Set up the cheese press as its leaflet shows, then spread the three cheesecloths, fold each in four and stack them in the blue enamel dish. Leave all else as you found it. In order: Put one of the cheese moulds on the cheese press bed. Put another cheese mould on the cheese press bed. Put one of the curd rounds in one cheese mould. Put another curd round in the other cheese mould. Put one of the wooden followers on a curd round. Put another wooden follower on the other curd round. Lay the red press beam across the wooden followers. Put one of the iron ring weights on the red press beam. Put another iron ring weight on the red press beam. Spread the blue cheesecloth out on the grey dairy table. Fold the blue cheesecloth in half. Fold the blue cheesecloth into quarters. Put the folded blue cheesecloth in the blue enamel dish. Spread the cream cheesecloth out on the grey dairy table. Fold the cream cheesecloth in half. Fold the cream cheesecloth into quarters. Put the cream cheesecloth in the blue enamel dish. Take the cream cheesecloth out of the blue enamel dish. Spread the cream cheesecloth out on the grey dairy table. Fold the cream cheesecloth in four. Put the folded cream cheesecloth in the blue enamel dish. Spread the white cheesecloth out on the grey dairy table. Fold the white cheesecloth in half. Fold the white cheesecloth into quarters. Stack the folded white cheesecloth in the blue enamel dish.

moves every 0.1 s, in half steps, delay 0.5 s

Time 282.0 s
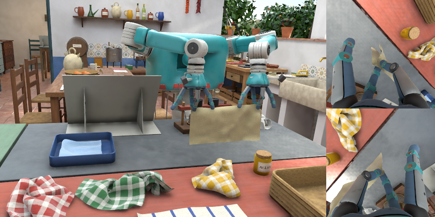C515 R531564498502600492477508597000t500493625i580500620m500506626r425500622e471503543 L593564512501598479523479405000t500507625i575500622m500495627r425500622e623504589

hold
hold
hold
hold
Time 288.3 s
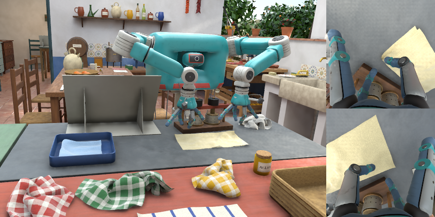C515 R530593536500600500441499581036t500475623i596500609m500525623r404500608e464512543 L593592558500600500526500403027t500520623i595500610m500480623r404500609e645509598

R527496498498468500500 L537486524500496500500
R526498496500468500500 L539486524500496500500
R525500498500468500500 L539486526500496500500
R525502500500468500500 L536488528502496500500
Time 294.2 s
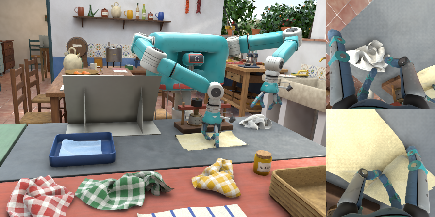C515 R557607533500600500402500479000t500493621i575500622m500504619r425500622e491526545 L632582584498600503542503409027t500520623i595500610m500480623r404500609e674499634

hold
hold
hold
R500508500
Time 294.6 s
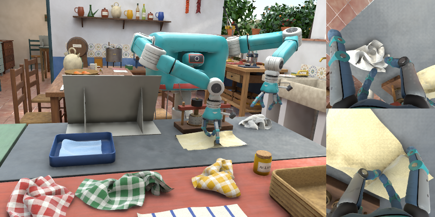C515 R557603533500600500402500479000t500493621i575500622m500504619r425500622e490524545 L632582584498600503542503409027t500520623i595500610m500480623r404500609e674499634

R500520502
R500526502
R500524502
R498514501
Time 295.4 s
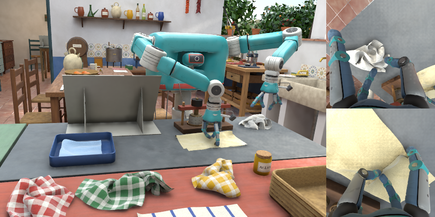C515 R557607533500600500402500479000t500493621i575500622m500504619r425500622e491527545 L632582584498600503542503409027t500520623i595500610m500480623r404500609e674499634

Rt500498498i509500495m500498497r491500496
Rt500471503i515500492m500530505r485500491
Rt500465503i516500490m500543505r485500491
Rt500468502i513500491m500542504r489500492
Rt500482500i506500495m500524500r493500494
Rt500491500i506500495m500513499r494500496
Rt500497500i503500497m500504500r497500498
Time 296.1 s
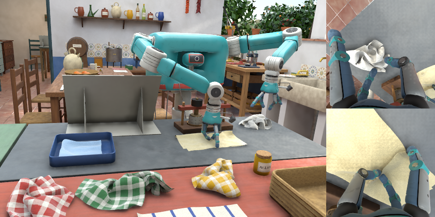C515 R557608533500600500402500479000t500491620i580500620m500504618r420500620e491527546 L632582584498600503542503409027t500520623i595500610m500480623r404500609e674499634

Rm500501500
Rr499500500
Ri503500498
hold
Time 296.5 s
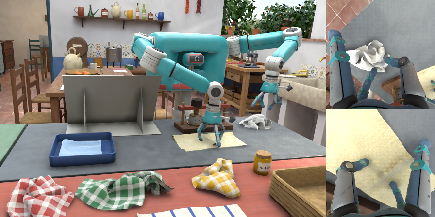C515 R557608533500600500402500479076t500455623i594500611m500545623r407500611e491527546 L632582584498600503542503409027t500520623i595500610m500480623r404500609e674499634

Ri503500498
hold
Rr498500498
R500498502
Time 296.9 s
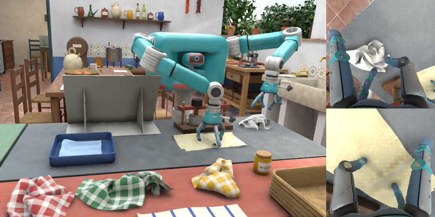C515 R557608533500600500402500479080t500454623i594500611m500547623r404500608e491527546 L632582584498600503542503409027t500520623i595500610m500480623r404500609e674499634

R500502502
hold
R500502502
Rm500499500
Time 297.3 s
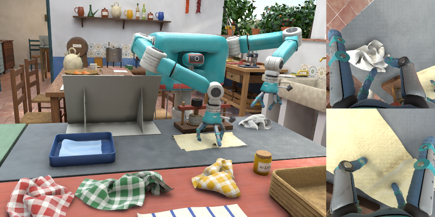C515 R557608533500600500402500479080t500454623i596500608m500547623r405500610e491527546 L632582584498600503542503409027t500520623i595500610m500480623r404500609e674499634

hold
hold
Rt500508500m500491500r499500499
Rt500512500m500487500
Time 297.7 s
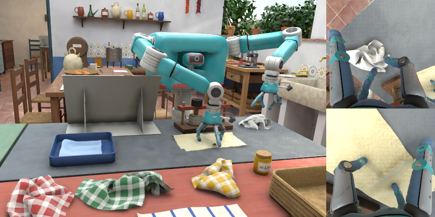C515 R557608533500600500402500479080t500454623i595500610m500548623r405500610e491527546 L632582584498600503542503409027t500520623i595500610m500480623r404500609e674499634

Rt500512500
Rt500512500m500488501r498500498
Rt500512500m500488501
Rt500505500m500488500
Rt500505500m500495500
Rt500503500m500495500
Rt500512496i499500500m500485494r499500499
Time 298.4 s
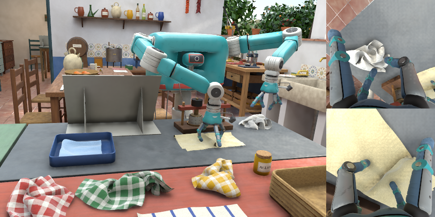C515 R557608533500600500402500479060t500464623i595500610m500538623r406500610e491527546 L632582584498600503542503409027t500520623i595500610m500480623r404500609e674499634

Rt500521490i497500502m500471485r502500501
Rt500523489i495500504m500470483r504500504
Rt500511495i495500504m500486493r506500504
Rt500500503i496500503m500502504r505500503
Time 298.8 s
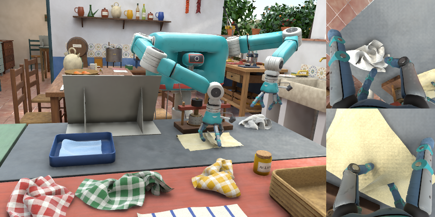C515 R557608533500600500402500479041t500473623i595500610m500528623r406500610e491527546 L632582584498600503542503409027t500520623i595500610m500480623r404500609e674499634

Rt500497504i497500502m500505506r505500503
Rt500497503m500506506r506500504
Rt500499502m500504504r506500503
Rt500501502i503500498m500502503
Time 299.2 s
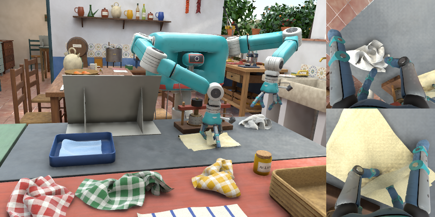C515 R557609533500600500402500479000t500491616i589500615m500505613r410500614e491527546 L632582584498600503542503409027t500520623i595500610m500480623r404500609e674499634

Rt500501502i505500496r501500500
Rt500499502i506500495m500501502r496500498
Ri506500495m500502502r493500496
Ri507500495r493500496
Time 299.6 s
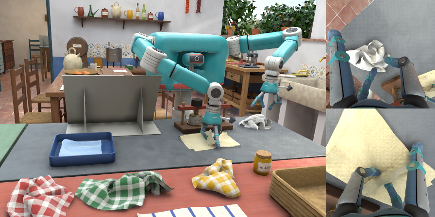C515 R557609533500600500402500479006t500489620i584500618m500509618r416500618e491527546 L632582584498600503542503409027t500520623i595500610m500480623r404500609e674499634

Rr494500496
Rt500502499i507500495m500496498r495500496
Rt500511494i503500498m500483490r498500499
Rt500520486i499500500m500471477r503500502
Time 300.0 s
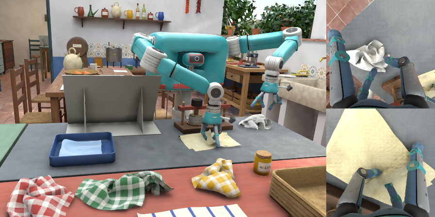C515 R557608533500600500402500479006t500491621i585500617m500510621r417500618e491527546 L632582584498600503542503409027t500520623i595500610m500480623r404500609e674499634

Rt500522483i497500503m500470472r506500504
Ri495500504
Ri494500504m500469472r506500503
Rr506500503
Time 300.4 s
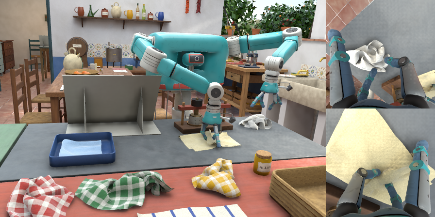C515 R557609533500600500402500479004t500492621i591500613m500509621r411500614e491527546 L632582584498600503542503409027t500520623i595500610m500480623r404500609e674499634

Rr506500503
Ri496500502
Ri495500503r504500502
Rt500521483i495500503
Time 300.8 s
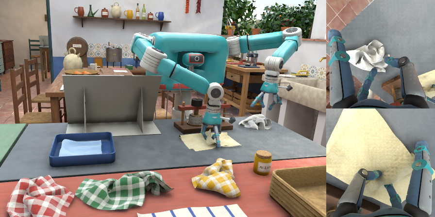C515 R557609533500600500402500479000t500495619i588500615m500507620r415500617e491527546 L632582584498600503542503409027t500520623i595500610m500480623r404500609e674499634

Ri496500502r503500502
hold
hold
R500490502i498500501
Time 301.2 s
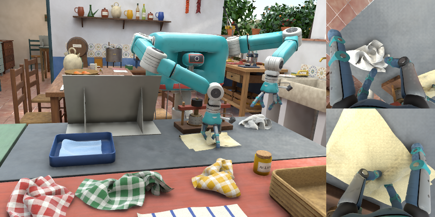C515 R557609533500600500402500479000t500495620i582500619m500507620r421500620e491527546 L632582584498600503542503409027t500520623i595500610m500480623r404500609e674499634

R500480502i498500501
R500470500
R500466500
R500466502i499500500
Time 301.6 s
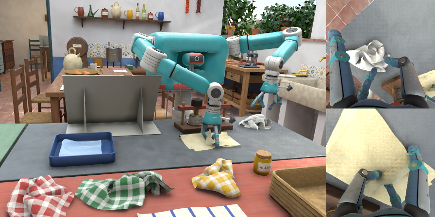C515 R557609533500600500402500479000t500495620i578500621m500507620r424500622e491527546 L632582584498600503542503409027t500520623i595500610m500480623r404500609e674499634

R500470502
R500474500
R500480500
hold
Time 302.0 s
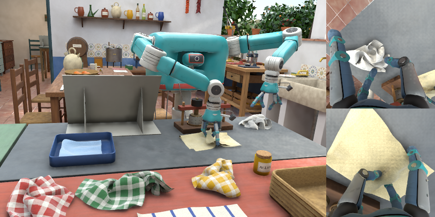C515 R557604533500600500402500479000t500495620i576500622m500507620r425500622e490524545 L632582584498600503542503409027t500520623i595500610m500480623r404500609e674499634

hold
hold
hold
R498482501
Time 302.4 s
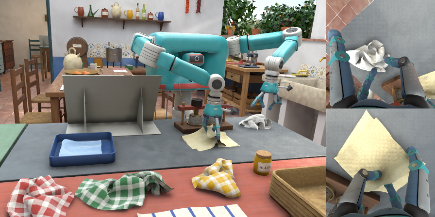C515 R557599533500600500402500479000t500495620i575500622m500507620r425500622e489521545 L632582584498600503542503409027t500520623i595500610m500480623r404500609e674499634

R498462501
R498442500
R498432500
R498428500
R496428499
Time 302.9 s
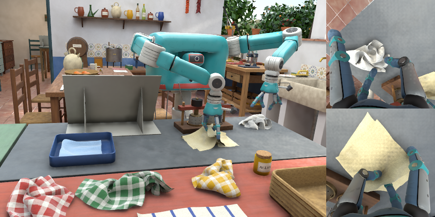C515 R557598533500600500402500479000t500495620i575500622m500507620r425500622e489521544 L632582584498600503542503409027t500520623i595500610m500480623r404500609e674499634

R489430495e484454500
R477434492
R462446487
R447460481
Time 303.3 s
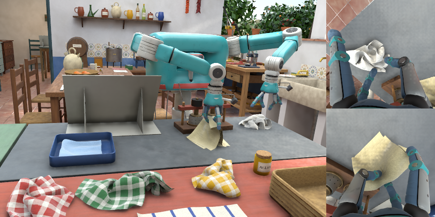C515 R556584532500600500402500479000t500495620i575500622m500507620r425500622e487513544 L632582584498600503542503409027t500520623i595500610m500480623r404500609e674499634

R440476477
R436488476500498500500
R433494477
R434496476
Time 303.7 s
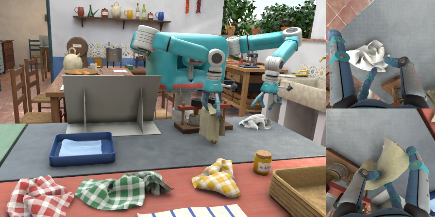C515 R552571530500600500402500479000t500495620i575500622m500507620r425500622e481504543 L632582584498600503542503409027t500520623i595500610m500480623r404500609e674499634

R434496476
R434496476
R433496477
R433496477500498502500
